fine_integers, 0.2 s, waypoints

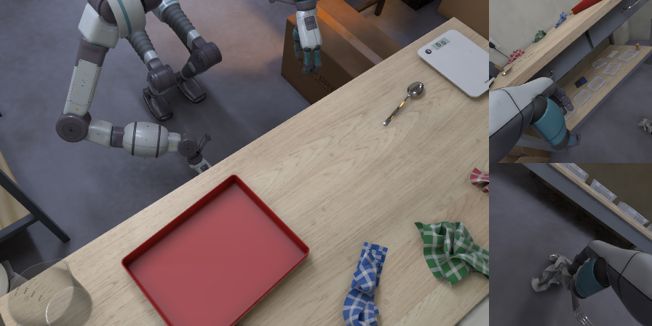R 610 -145 94, 0 1 -100, 100 3 0, 0, tips 26 58 150, 30 76 153, 6 57 153. L 701 207 747, 0 0 -100, -97 25 0, 50, tips 22 -23 153, 30 -93 154, 6 -93 155. Base. Camera 1401 -523 1790, -41 29 -87, 58 82 0
61049,-14477,9424,-21803,-22545,-139,0,2554,5772,15024,2980,7600,15343,578,5670,15286,70082,20701,74651,19261,-24780,30,4980,2159,-2300,15306,2981,-9333,15438,622,-9308,15471,0,0,0

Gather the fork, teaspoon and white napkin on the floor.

61131,-14530,12824,-21802,-22537,-106,0,2570,7989,13942,2963,6008,14746,704,4938,14829,70067,20702,74650,19263,-24784,32,4998,2183,-2252,15381,2958,-9323,15506,623,-9329,15477,4,-1,0
